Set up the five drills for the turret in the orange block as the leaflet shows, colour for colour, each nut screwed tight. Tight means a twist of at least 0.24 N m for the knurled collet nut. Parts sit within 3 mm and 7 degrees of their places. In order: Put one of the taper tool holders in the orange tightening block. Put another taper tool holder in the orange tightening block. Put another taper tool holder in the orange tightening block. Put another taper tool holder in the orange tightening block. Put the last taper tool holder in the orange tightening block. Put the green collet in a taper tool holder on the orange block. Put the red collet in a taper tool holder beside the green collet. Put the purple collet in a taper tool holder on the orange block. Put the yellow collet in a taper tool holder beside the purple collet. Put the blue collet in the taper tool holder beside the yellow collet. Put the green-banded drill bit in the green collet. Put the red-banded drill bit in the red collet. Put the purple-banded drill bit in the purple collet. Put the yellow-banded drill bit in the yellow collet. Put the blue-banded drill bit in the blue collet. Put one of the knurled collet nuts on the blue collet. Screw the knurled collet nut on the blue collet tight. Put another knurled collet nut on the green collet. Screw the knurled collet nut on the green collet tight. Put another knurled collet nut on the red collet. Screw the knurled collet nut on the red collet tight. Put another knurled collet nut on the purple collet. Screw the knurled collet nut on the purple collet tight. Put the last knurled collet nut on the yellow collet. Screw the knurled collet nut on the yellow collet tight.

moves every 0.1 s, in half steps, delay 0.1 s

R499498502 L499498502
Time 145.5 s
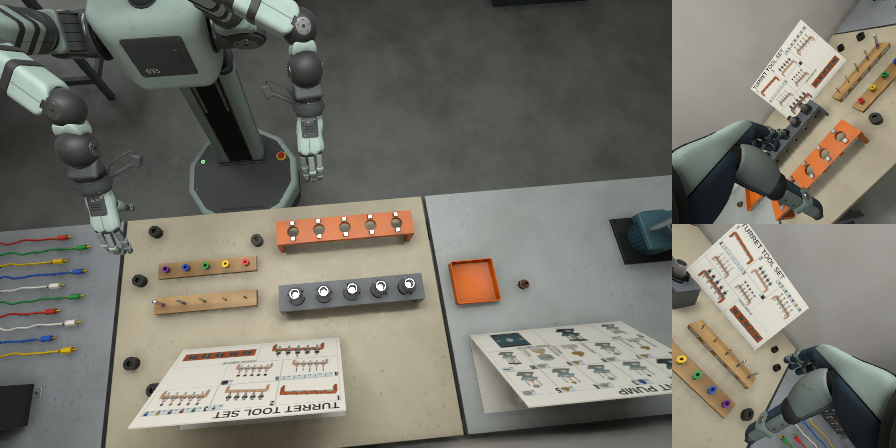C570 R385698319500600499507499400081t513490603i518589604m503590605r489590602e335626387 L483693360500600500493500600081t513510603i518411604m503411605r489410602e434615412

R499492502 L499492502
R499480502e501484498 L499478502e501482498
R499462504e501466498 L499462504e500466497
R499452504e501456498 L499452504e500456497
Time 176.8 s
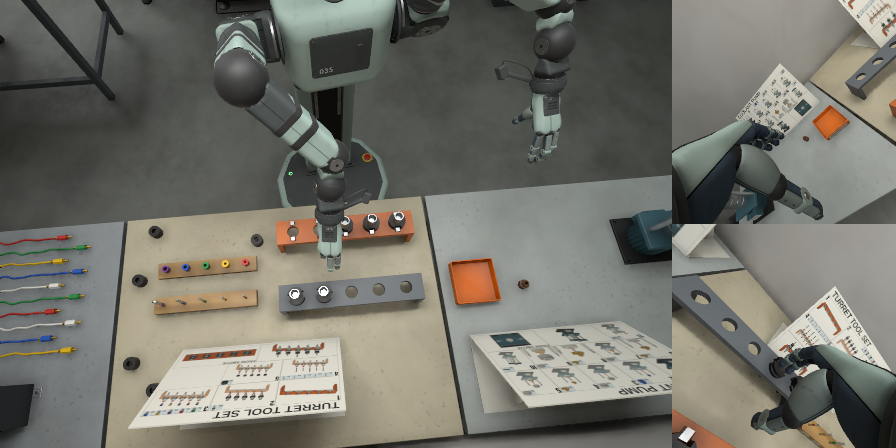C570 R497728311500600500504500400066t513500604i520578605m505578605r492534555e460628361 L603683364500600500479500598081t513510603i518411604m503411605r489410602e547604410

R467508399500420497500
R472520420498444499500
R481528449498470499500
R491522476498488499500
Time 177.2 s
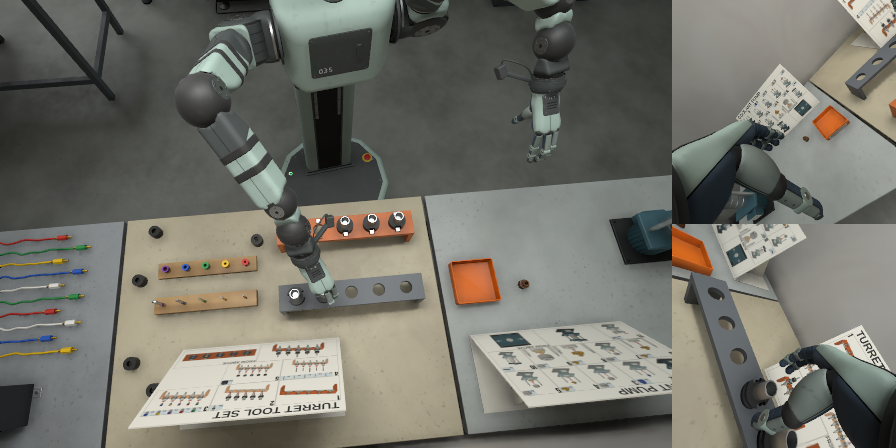C570 R491731292499600500550500413066t513500604i520578605m505578605r492534555e443635356 L603683364500600500479500598081t513510603i518411604m503411605r489410602e547604410

R498508493
hold
hold
R500522503t500501500i500499500m500499500
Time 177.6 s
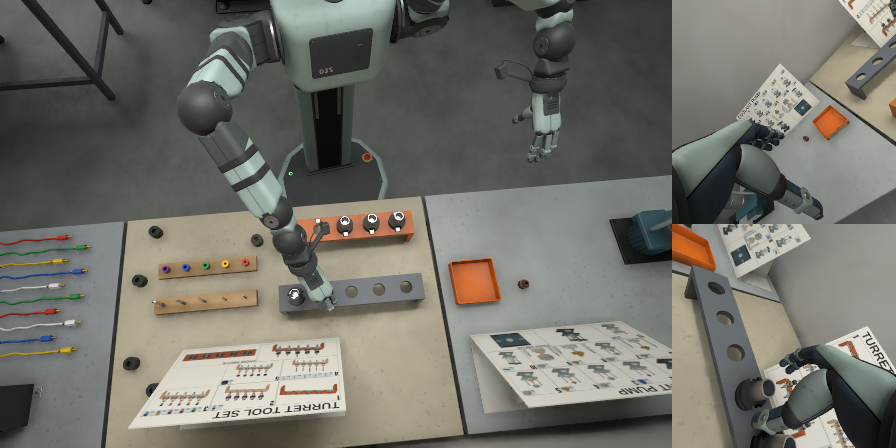C570 R490733290500600499552500415066t513500604i520578605m505578605r492534555e443639354 L603683365500600499479500598081t513510603i518411604m503411605r489410602e547604410

R502544501t500505500i500496500m500496500
R502556501t500508500i500493500m500492500
R499552502t500511500i500490500m500490500
R497540503t500511500i500489500m500489500
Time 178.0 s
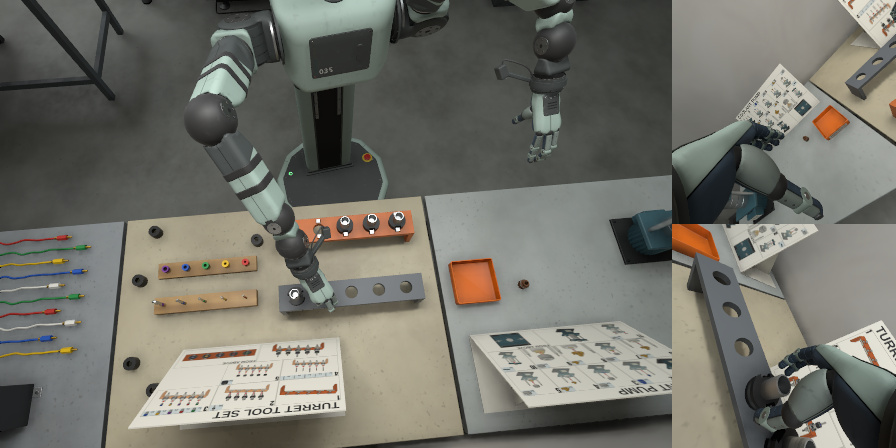C570 R491742290500600500552500415054t513506604i520573605m505572606r492534555e444644352 L603683364500600500479500598081t513510603i518411604m503411605r489410602e547604410

R499524504t500511500i500489500m500489500
R500510503t500501500i500499500m500500499
Rt501509499i499497499m500497498r500500499
Rt502519496i498493498m500493497r500500497
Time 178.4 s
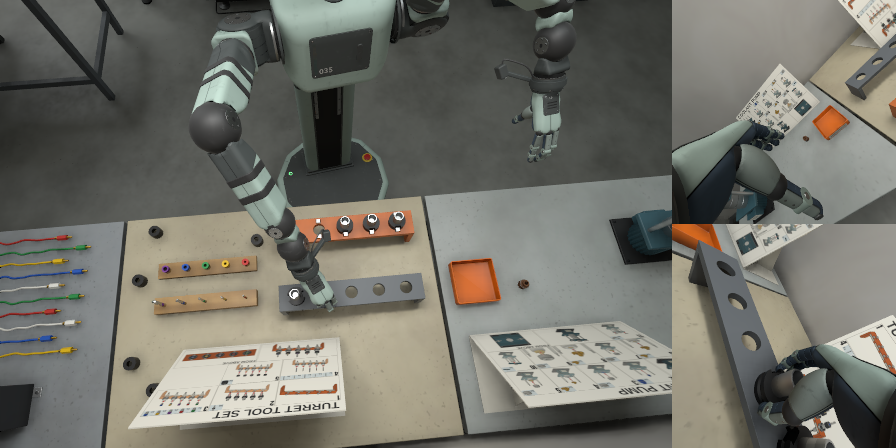C570 R490746290500600499552499415042t512511605i521566606m505566605r492534555e445648351 L603683365500600499479500598081t513510603i518411604m503411605r489410602e547604410

Rt502525494i498489498m500489497
hold
Rt502525494i499486498m500487497r500500498
Rr500500498
Rr500500498
Rr500500498
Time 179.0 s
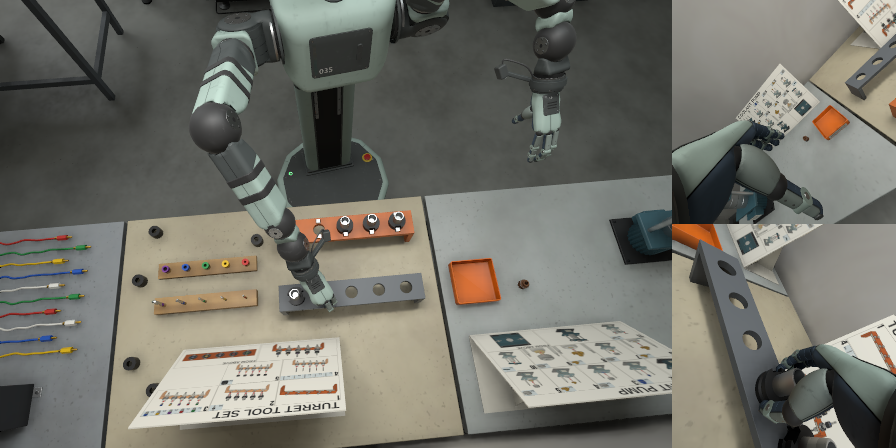C570 R490746290500600499552500415039t513513604i520565605m505565605r492534551e445648351 L603683365500600500479500598081t513510603i518411604m503411605r489410602e547604410

R499498502
R499492502t502526493r500501498
R499472502
R500448503e488470511
R502426501r500501499
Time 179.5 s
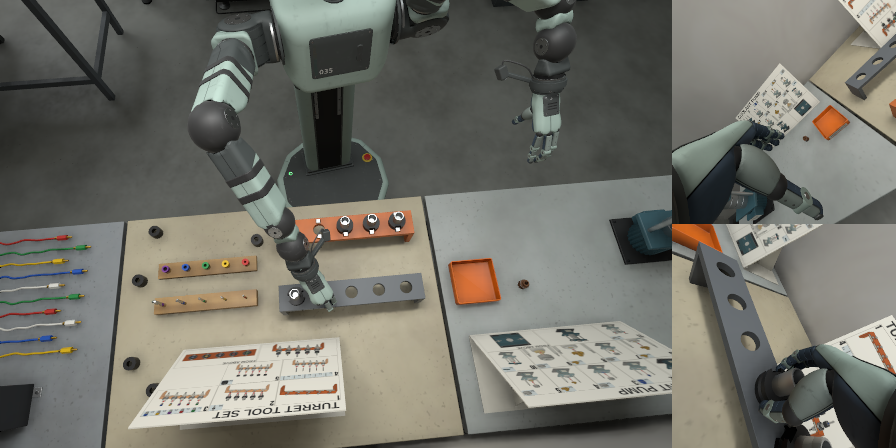C570 R490744290500600500552500415039t513514604i520565605m505565605r492535548e445647351 L603683364500600500479500598081t513510603i518411604m503411605r489410602e547604410

R500420506500502500500
R499420510500508500500
R500430521500520500500
R499446550500542500500
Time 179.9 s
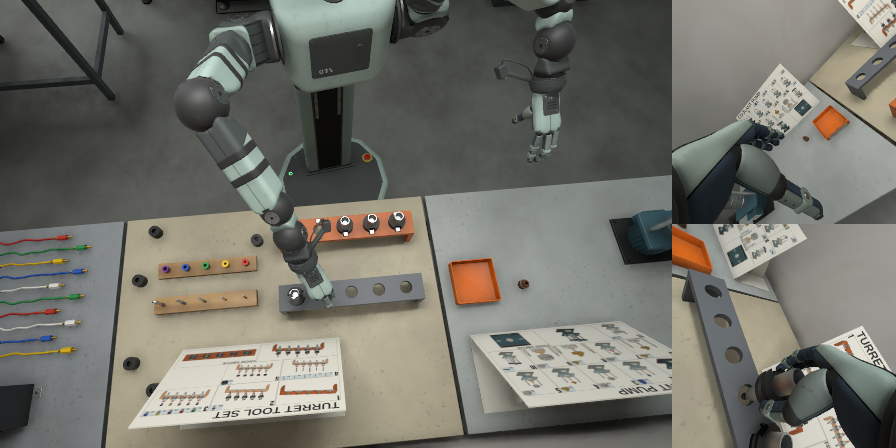C570 R490729291500600500548500413039t513514604i520565605m505565605r492536548e442637355 L603683365500600500479500598081t513510603i518411604m503411605r489410602e547604410

R496462577500562500500
R492478591500576500500
R492486591500582500500
R493494590500584503500
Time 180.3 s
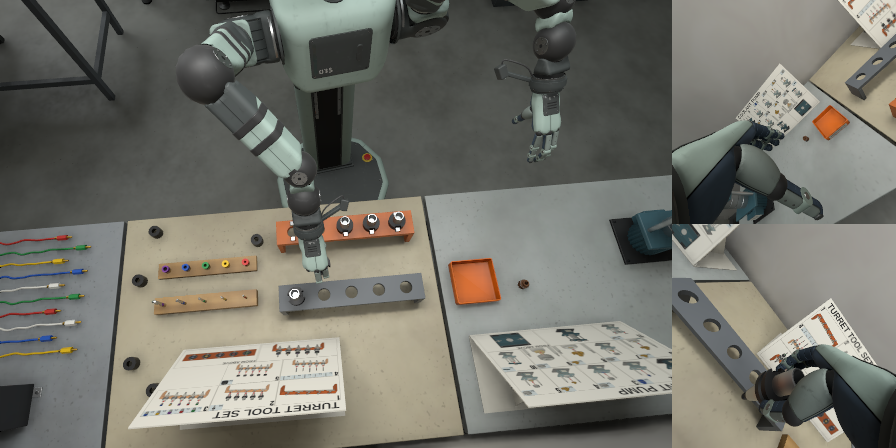C570 R489722306501600500505500400039t513514604i520565605m505565605r492536548e447626361 L603683365500600500479500598081t513510603i518411604m503411605r489410602e547604410

R494498588500582503500
R492504594500582503500
R491512596502578501500e567516506
R491528583500558500500
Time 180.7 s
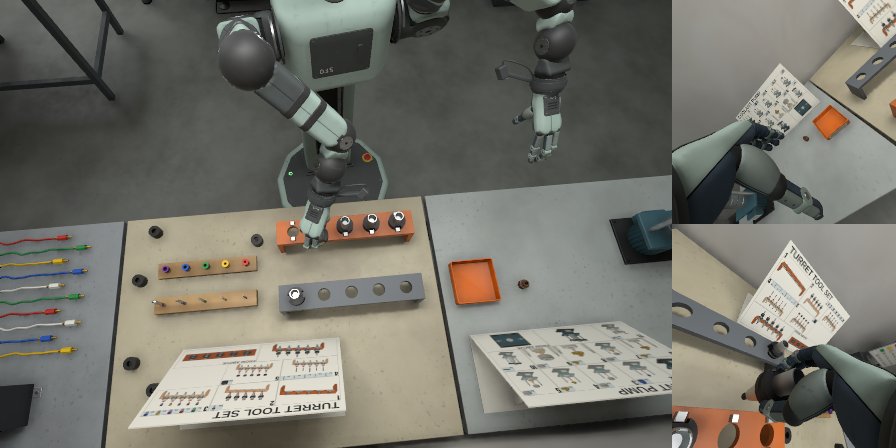C570 R488723325501600500450500414039t513514604i520565605m505565605r492536548e463623366 L604683364500600500479500598081t513510603i518411604m503411605r489410602e547604410

R493544563500536500500
R494558534502516501500
R497566513
R497566503
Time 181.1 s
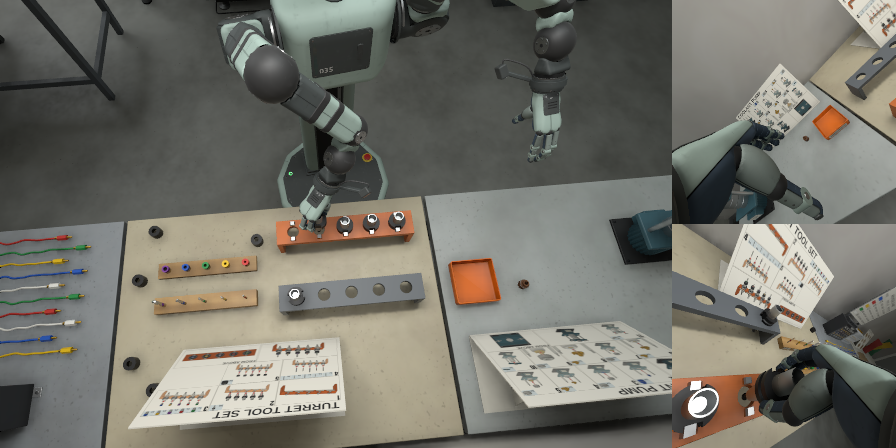C570 R488733335501600500431500427039t513514604i520565605m505565605r492536548e473630364 L603683365500600500479500598081t513510603i518411604m503411605r489410602e547604410

R497560503
R499542504
R499526504
R497514503
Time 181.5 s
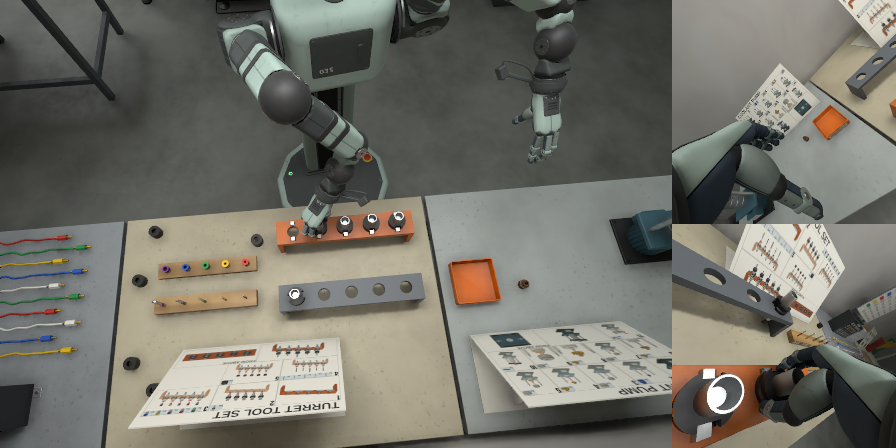C570 R488745336500600500431500427039t513514604i520565605m505565605r492536548e477639360 L604683364500600500479500598081t513510603i518411604m503411605r489410602e547604410

R497506503
hold
R499500502
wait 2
R499496502
hold
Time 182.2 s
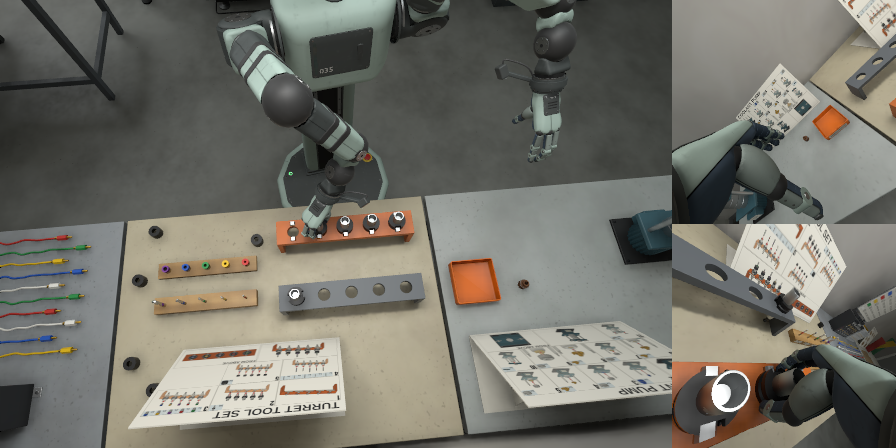C570 R488746336500600500431500427039t513514604i520565605m505565605r492536548e478641360 L604683365500600499479500598081t513510603i518411604m503411605r489410602e547604410

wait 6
R499498502t502518496i499490498m500491498
Rt500505500i500497500m500497500
Rt500499500i500501500m500501500
hold
Ri500501500m500501500
Rt500500499i500501500m500501500
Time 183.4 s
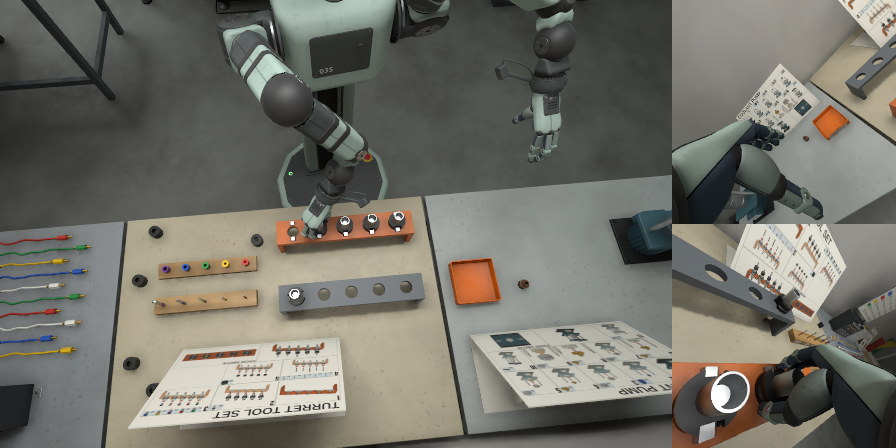C570 R488746336500600500431500427043t513511604i521567605m505567605r492536548e478641360 L604683365500600500479500598081t513510603i518411604m503411605r489410602e547604410

Rt500497500i500503500m500503500
Rt500492500i500507500m500507500r500499503
R497500503t500491500i499509500m500510500r500499504
Rt500491500i499509500m500510500r500498505
Rt500495500i499505500m500505500r500499505
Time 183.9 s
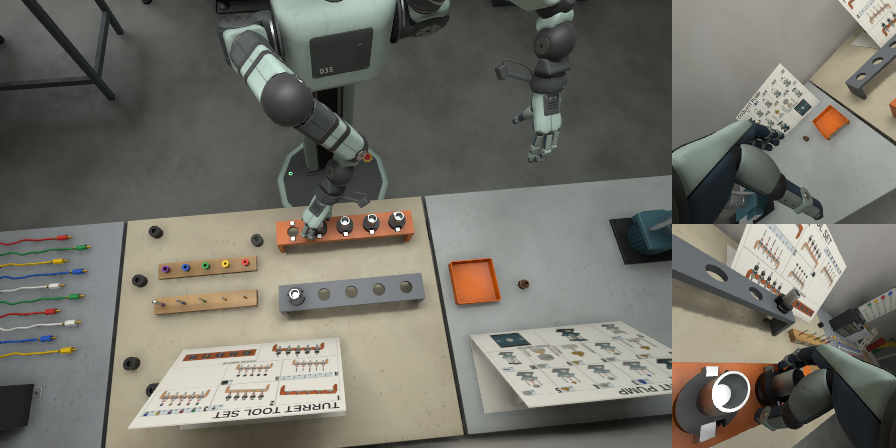C570 R488746336500600500431500427059t512504604i520575606m505575605r492535551e478641360 L604683365500600500479500598081t513510603i518411604m503411605r489410602e547604410

hold
R499494502
R499476502r500500501
R497456500
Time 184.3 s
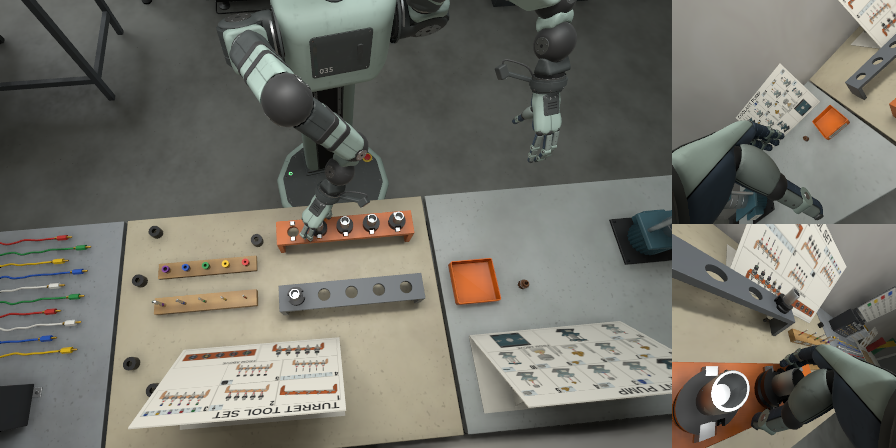C570 R488745336500600500431500427066t512500604i520578606m505579605r492534555e478641360 L604683365500600500479500598081t513510603i518411604m503411605r489410602e547604410

R496442499
R495438493500498500500
R488446468500494500500
R479456439500490500500
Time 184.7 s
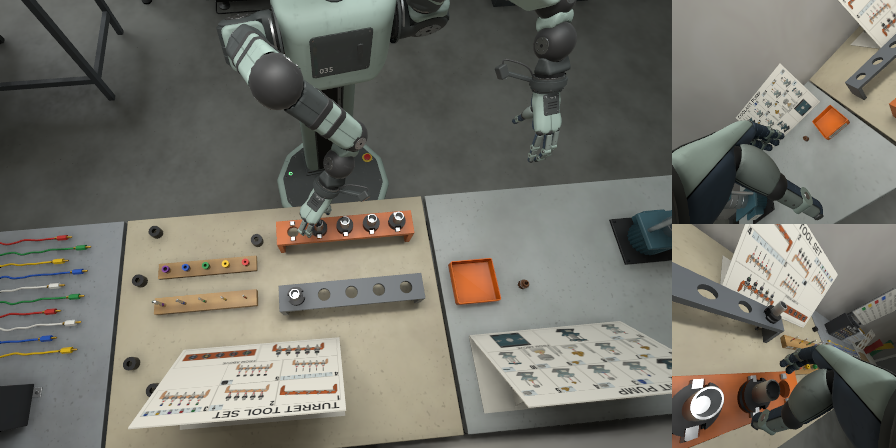C570 R487734334500600500432500427066t512500604i520578606m505579605r492534555e474632363 L604683365500600499479500598081t513510603i518411604m503411605r489410602e547604410

R469468408500484500500
R462480389500478500500
R460488379500476500500
R460496382498476499500
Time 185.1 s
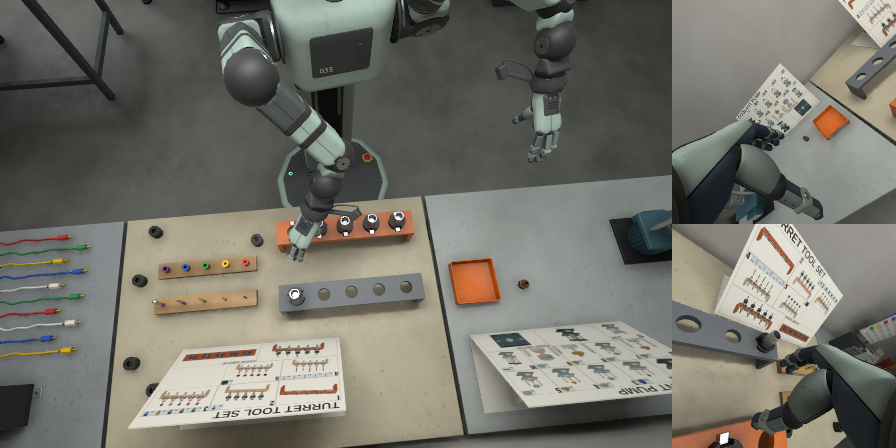C570 R481728314500600500442500419066t512500604i520578606m505579605r492534555e465629362 L604683364500600500479500598081t513510603i518411604m503411605r489410602e547604410

R462504392498480499500
R467512407498484499500
R479522436
R488526463
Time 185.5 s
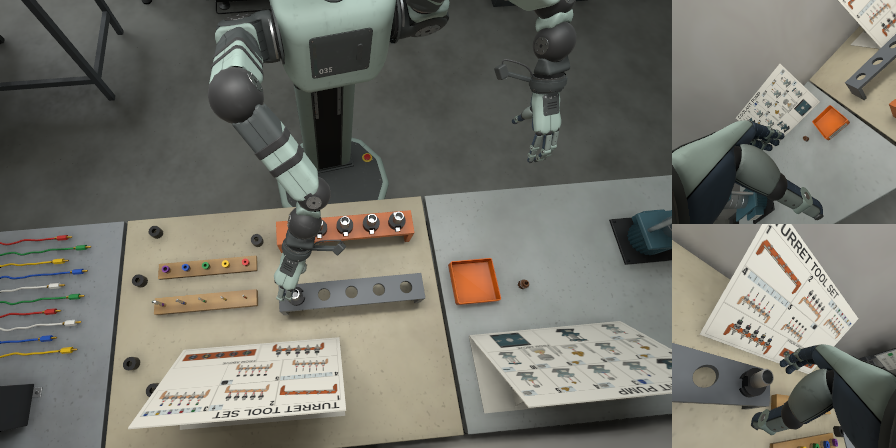C570 R473729292500600500453500412066t512500604i520578606m505579605r492534555e457634357 L603683365500600500479500598081t513510603i518411604m503411605r489410602e547604410

R495518485
hold
hold
hold
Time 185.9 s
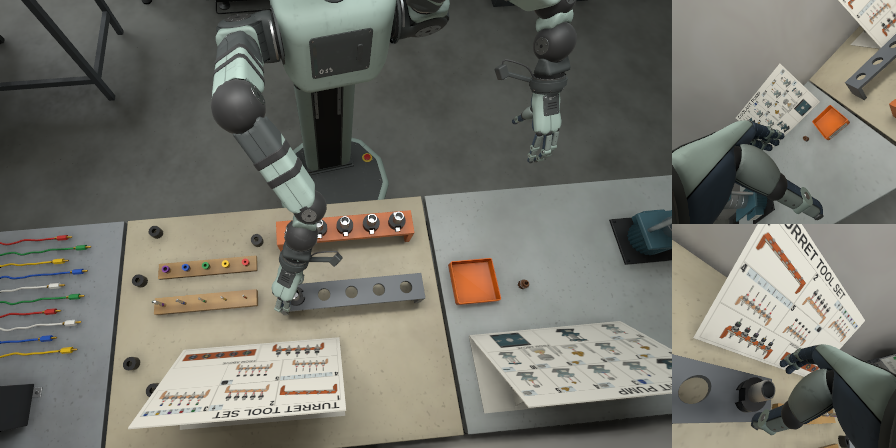C570 R472733289500600500453500412066t512500604i520578606m505579605r492534555e457638355 L603683365500600500479500598081t513510603i518411604m503411605r489410602e547604410

hold
R500504503t500501500i500501500
R500522503t500505500i500498500m500496500
R499542504499498502500t500508500i500494500m500493500
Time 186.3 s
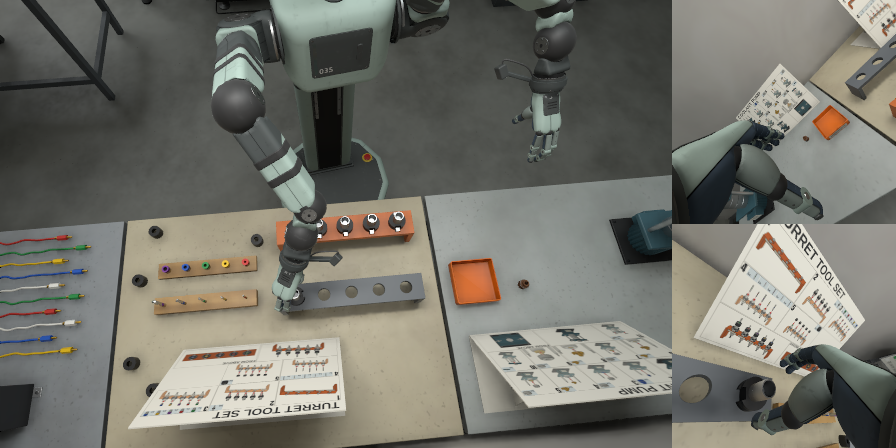C570 R473733289500600500453500412066t512501604i520579606m505579605r492534555e457638355 L603683365500600500479500598081t513510603i518411604m503411605r489410602e547604410

R497554503t500510500i500490500m500490500
R499554502500500500500t500511500i500490500m500489500
R499540502t500511500i500490500m500489500
R499524502t500510500i500490500
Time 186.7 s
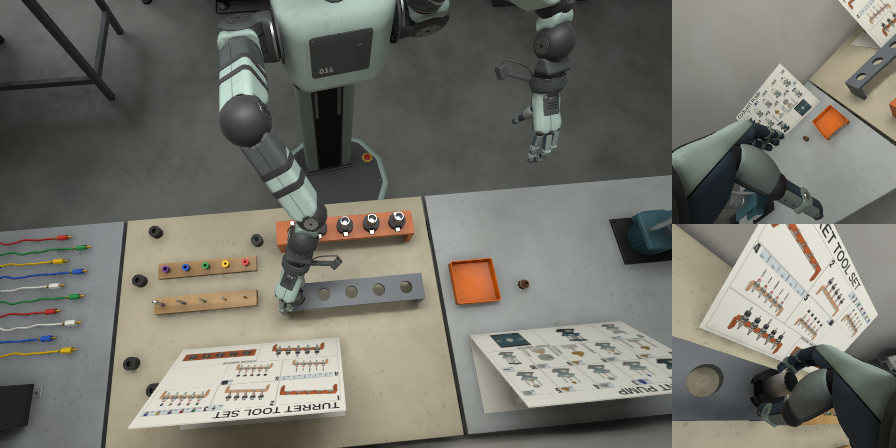C570 R472744289500600500453500411043t512512604i520568606m505567605r492534555e459645352 L603683364500600500479500598081t513510603i518411604m503411605r489410602e547604410

R499510502t500502500i500499500m500498500
Rt501513498i500496499m500495498r500500498
Rt502523495i499491498m500490497
Rt502526494i499489498m500488496r500500497
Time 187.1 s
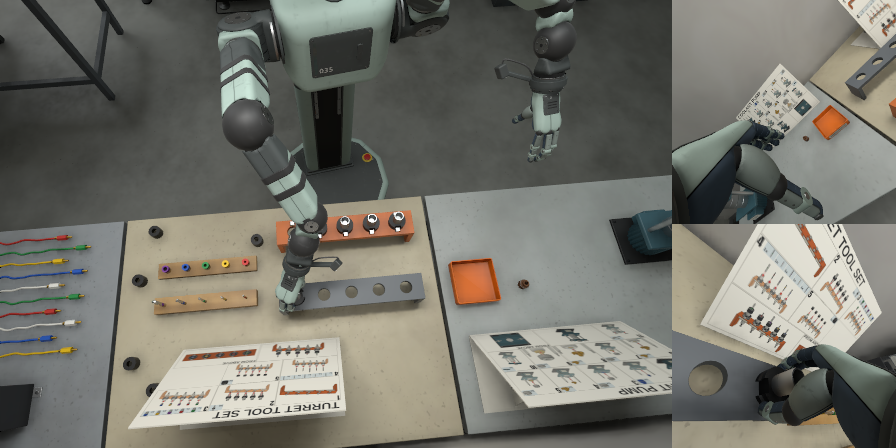C570 R472746289500600499453499412039t512513605i520565605m505564605r492534554e460648352 L603683365500600499479500598081t513510603i518411604m503411605r489410602e547604410

Rt502527493i499487498m500486496
Rr500500498
Rr500500498
Rr500500498
hold
R499498502r500500498
R499492502
R499472502
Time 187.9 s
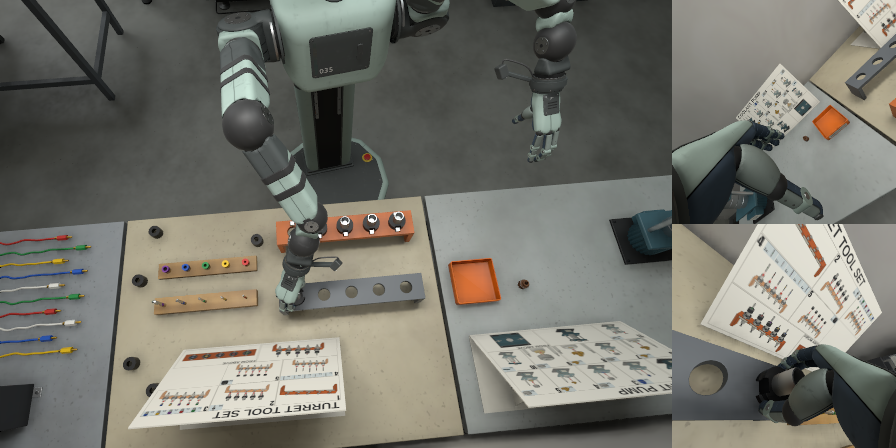C570 R472746289500600499453499412039t513513605i521565605m505564605r492534549e460648352 L603683365500600500479500598081t513510603i518411604m503411605r489410602e547604410

R499446502t503527493i498487497r500501499
R500426503
R500418506500498500500
R499420513500490500500
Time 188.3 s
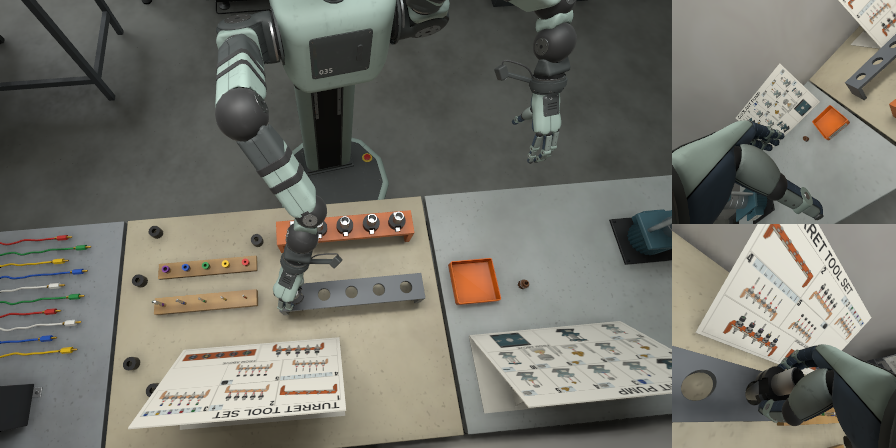C570 R472736289500600499453499411039t513513605i520565605m505564605r492535548e458641354 L603683364500600500479500598081t513510603i518411604m503411605r489410602e547604410

R497428524500476500500r500501499e460444524
R495446551500452500500
R494464577500430500500
R490480590500420500500
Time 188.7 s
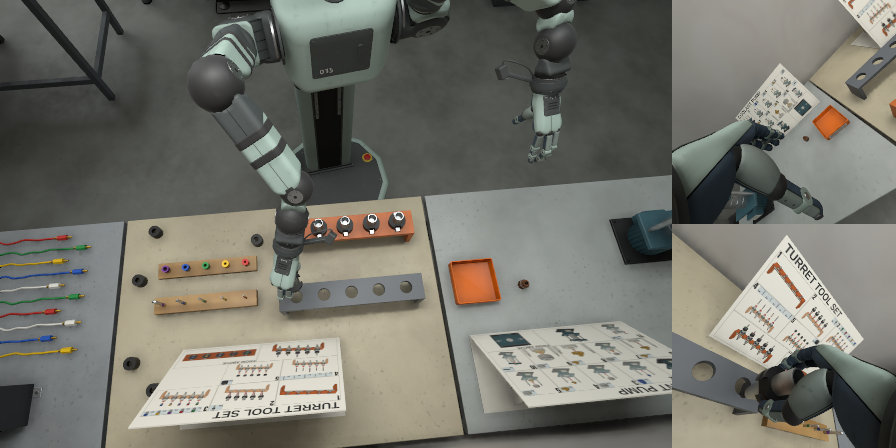C570 R472724296499600500477499403039t513513605i520565605m505564605r492536547e450629359 L604683364500600500479500598081t513510603i518411604m503411605r489410602e547604410

R493488587501418498500
R494494583501416498500
R495498581501416498500
R494504588500414500500
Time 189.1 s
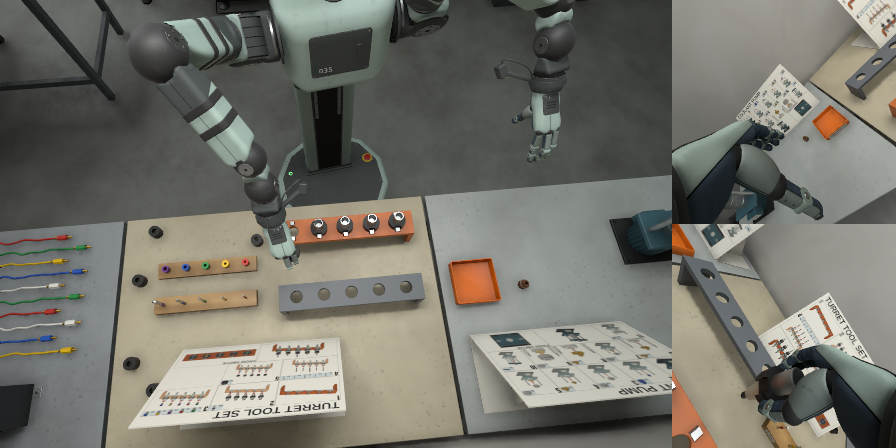C570 R470722314499600499535500406039t514513605i520565605m505564605r492536547e429621368 L603683365500600500479500598081t513510603i518411604m503411605r489410602e547604410

R493508593500418500500
R494524583501438498500
R497540564501462498500e461538495
R498558538500480500500t501527493r500501500
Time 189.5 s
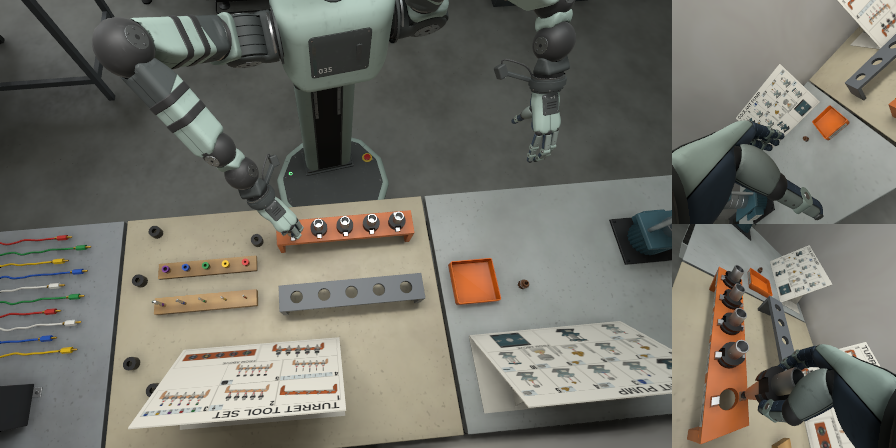C570 R469726331499600499576500435039t514513605i520565605m505564605r492536547e412624374 L603682365500600500479500598081t513510603i518411604m503411605r489410602e547604410

R501566514
R500568503
R502560501
R500544503
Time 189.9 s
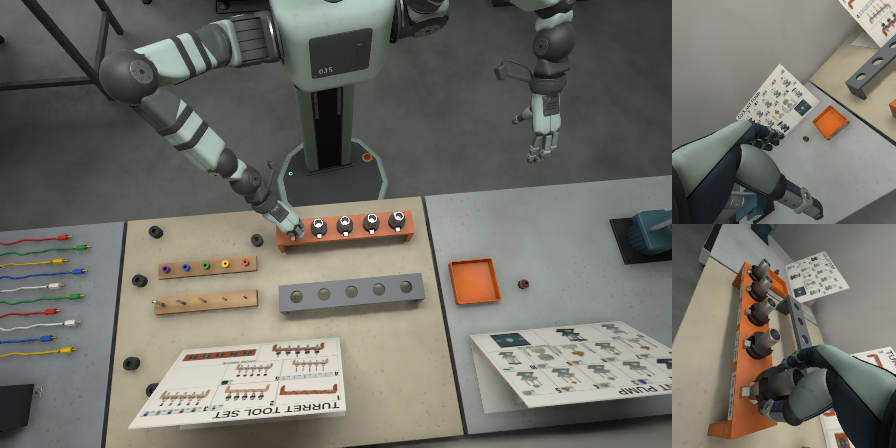C570 R469741334499600499579500439039t513513605i520565605m505564605r492537547e410634368 L603683364500600500479500598081t513510603i518411604m503411605r489410602e547604410

R499528504
R500512503
R500504503
hold
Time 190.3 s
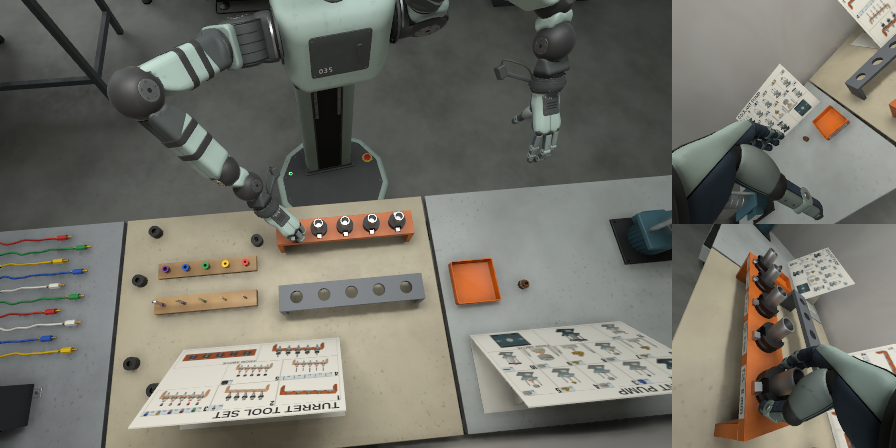C570 R468747334499600499579500439039t513513605i520565605m505564605r492537547e411640364 L603683365500600500479500598081t513510603i518411604m503411605r489410602e547604410

hold
R502496501
hold
hold
hold
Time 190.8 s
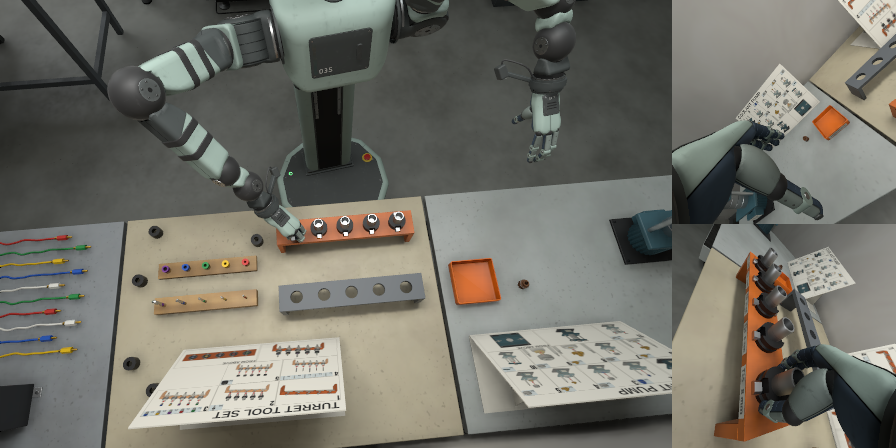C570 R468747334499600499579500439039t513513605i520565605m505564605r492537547e412640364 L603683364500600500479500598081t513510603i518411604m503411605r489410602e547604410

R500496503
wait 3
Rt501526493m500487496
R500500503t500513498i499494500m500494499
R502502504t500499500i500501500m500499500
Rm500501500
hold
R500502503t501500500i500501500m500501500
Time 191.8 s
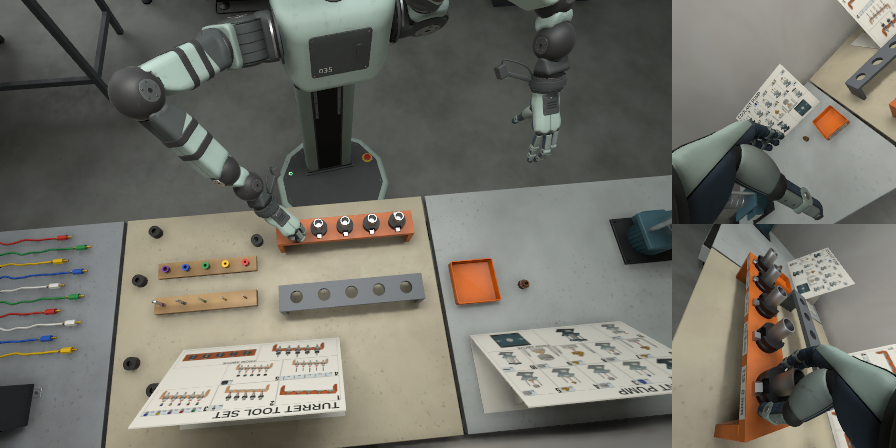C570 R469747334499600499579500439042t512511605i520567605m505566606r492537547e411640364 L603683365500600500479500598081t513510603i518411604m503411605r489410602e547604410

Rt500499500i500502500m500501500
Rt500495500i500505500m500505500r500500501
Rt500492499i500508500m500509499r500499504
Rt500493500i500507500m500508500r500499504
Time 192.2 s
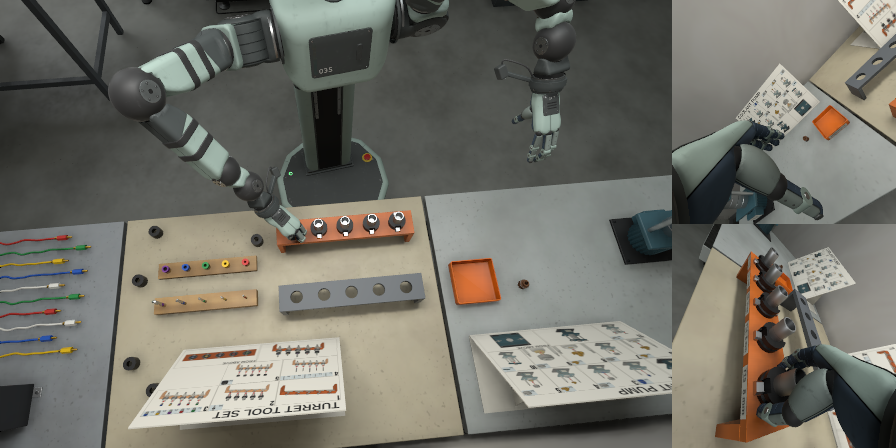C570 R469747334499600499579500439049t512508605i520570605m505569606r492536548e412641364 L603683365500600500479500598081t513510603i518411604m503411605r489410602e547604410

Rt500497500i500503500m500504500r500499504
Rr500499504
hold
R500484503r500499503
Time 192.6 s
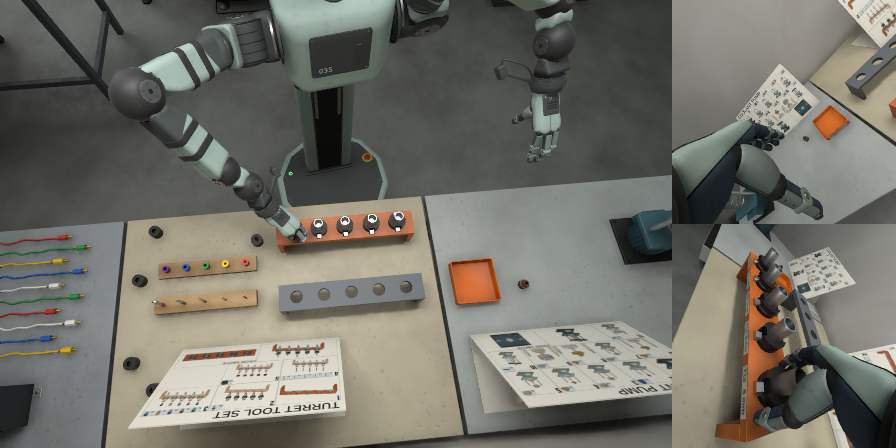C570 R469747334499600499579500439059t512504604i520575605m505575605r492535553e412641363 L603683365500600500479500598081t513510603i518411604m503411605r489410602e547604410

R500460503
R499442502500502500500
R494436500500504500500
R473450495500510500500
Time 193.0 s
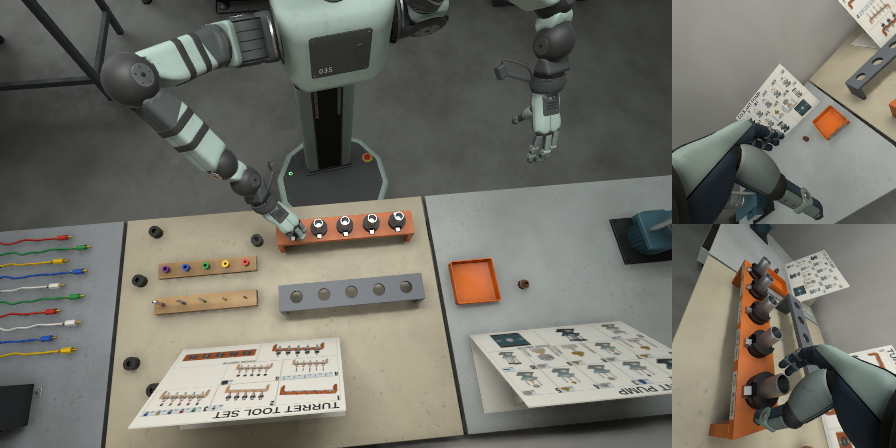C570 R468739334499600499579500438059t512504604i520575605m505575605r492534555e411635367 L603683365500600500479500598081t513510603i518411604m503411605r489410602e547604410

R444474485500518500500
R410500475500532500500
R387518465500544500500
R377528461500554500500e451530529
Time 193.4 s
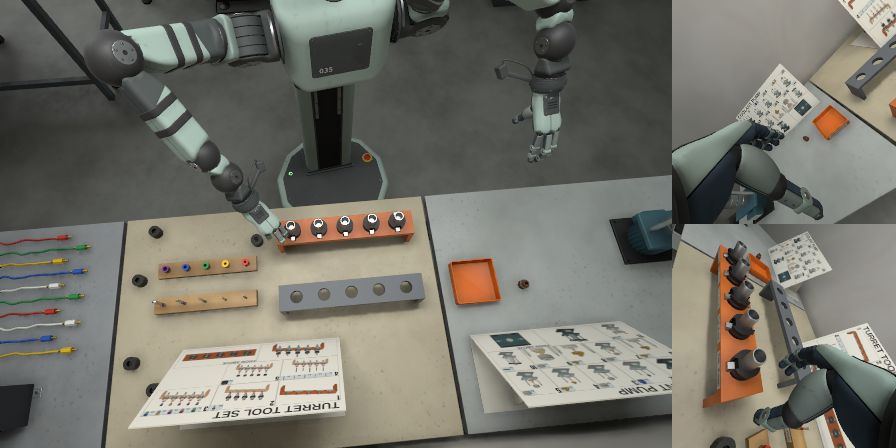C570 R455735330499600499567500426058t512504604i520575605m505575605r492534555e404632375 L603683365500600500479500598081t513510603i518411604m503411605r489410602e547604410

R374534461500560500500e456534523
R374540461500562500500e466536515
R379542462499560502500e476536506
R383546466500554503500e480542498
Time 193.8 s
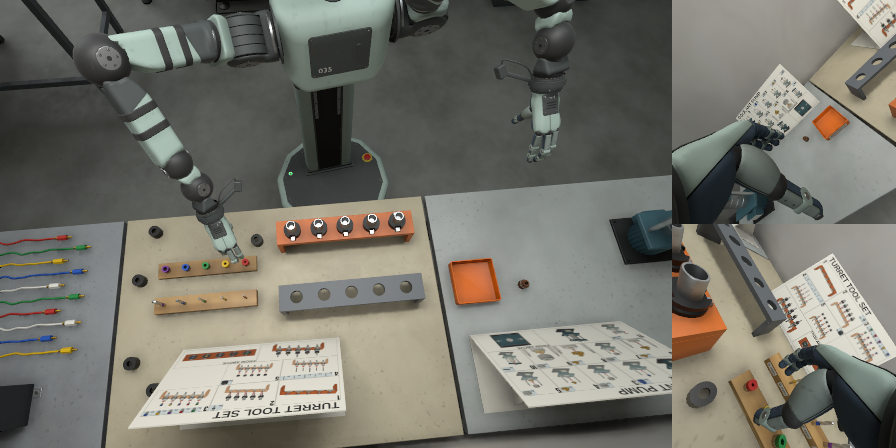C570 R428743321500600500530500405058t512504604i520575605m505575605r492534555e394638380 L603683365500600500479500598081t513510603i518411604m503411605r489410602e547604410

R393548470500544503500
R416546474499530502500
R447542485500516500500
R473528495
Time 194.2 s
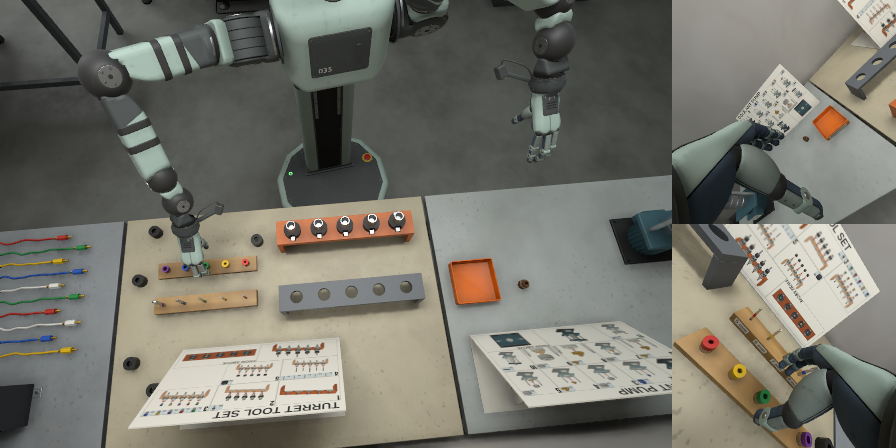C570 R408753315499600500503500400058t512504604i520575605m505575605r492534555e391647380 L603683364500600500479500598081t513510603i518411604m503411605r489410602e547604410

R490512499499502502500
hold
hold
hold
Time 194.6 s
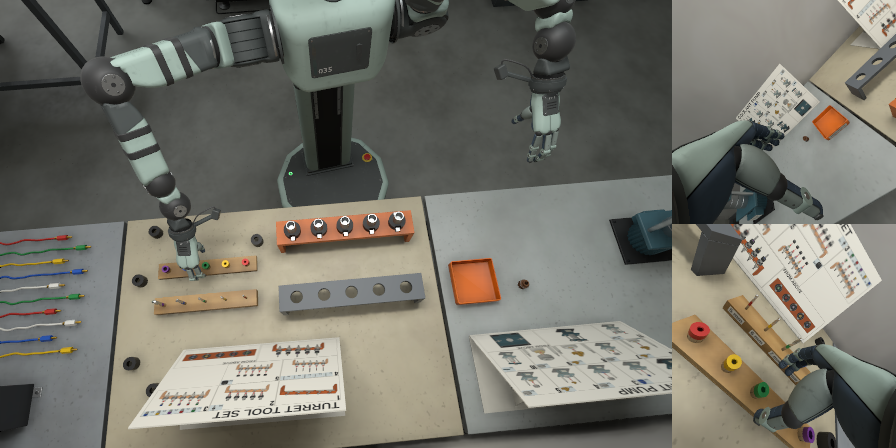C570 R406756314499600500501500400058t512504604i520575605m505575605r492534555e390650379 L603683365500600500479500598081t513510603i518411604m503411605r489410602e547604410

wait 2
R503496503
R505496504
hold
R502498501
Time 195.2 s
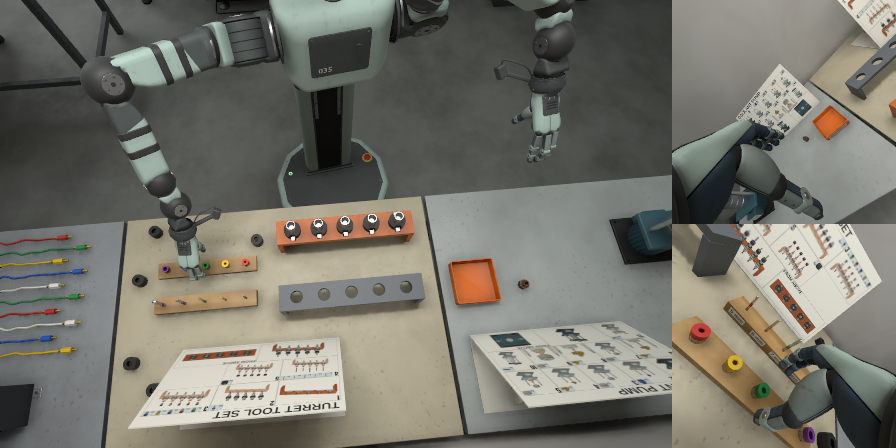C570 R406756315499600500501500400058t512504604i520575605m505575605r492534555e391650379 L603683364500600500479500598081t513510603i518411604m503411605r489410602e547604410

hold
R502500501t500502500i500498500m500498500
R502510504t500506500i500494500m500494500
R500522503498500499500t500509500i500491500m500491500
